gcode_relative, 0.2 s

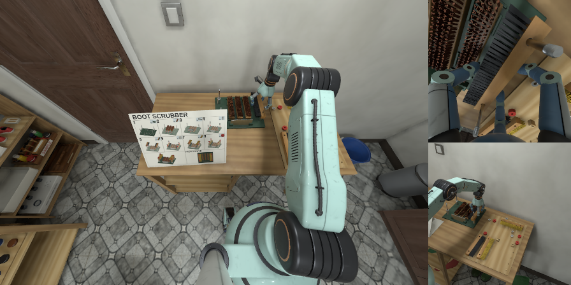R 657 -72 80, 0 4 -100, 5 -100 -4, 69, tips 0 -47 147, 35 21 147, -33 21 147. Base. Head 0 62. Camera 34 210 741, 47 0 -88, 0 -100 0

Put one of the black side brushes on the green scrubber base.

G91 G1 X0.0 Y0.0 Z0.0 A0.0 B0.0 C0.0 S73.5
M100 (thumb) 0.0 -6.4 0.1
M100 (index) 3.1 2.4 0.2
M100 (middle) -3.9 3.4 0.2
